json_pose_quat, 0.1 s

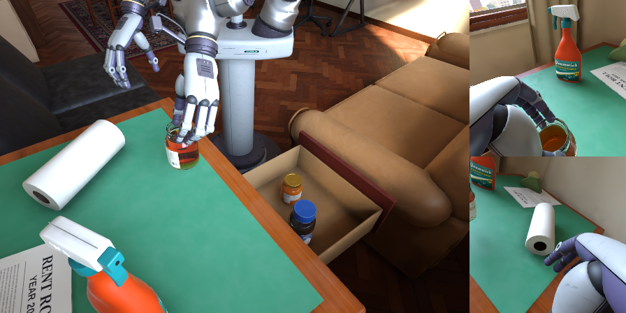R 537 -202 880, 11 19 -98, 87 -50 0, 93, tips 16 -4 137, 28 106 138, 5 107 138, -17 107 134. L 779 -19 896, 21 -38 -90, -87 -49 0, 45, tips 16 -19 137, 25 -79 139, 6 -81 139, -14 -73 134. Camera 1211 156 1255, -70 -11 -70, -12 99 -3
{"right": {"position": [0.537, -0.202, 0.880], "rotation": [0.055, -0.859, -0.499, -0.095], "gripper": 0.093, "thumb": [0.016, -0.004, 0.137], "index": [0.028, 0.106, 0.138], "middle": [0.005, 0.107, 0.138], "ring": [-0.017, 0.107, 0.134]}, "left": {"position": [0.779, -0.019, 0.896], "rotation": [0.113, 0.840, -0.494, 0.194], "gripper": 0.045, "thumb": [0.016, -0.019, 0.137], "index": [0.025, -0.079, 0.139], "middle": [0.006, -0.081, 0.139], "ring": [-0.014, -0.073, 0.134]}}

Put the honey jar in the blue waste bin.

{"right": {"position": [0.538, -0.220, 0.882], "rotation": [0.049, -0.868, -0.485, -0.097], "thumb": [0.016, -0.003, 0.136], "index": [0.027, 0.106, 0.138], "middle": [0.005, 0.106, 0.138], "ring": [-0.016, 0.106, 0.134]}, "left": {"position": [0.779, -0.019, 0.897], "gripper": 0.030, "thumb": [0.021, -0.056, 0.126], "index": [0.023, -0.054, 0.131], "middle": [0.005, -0.066, 0.134]}}
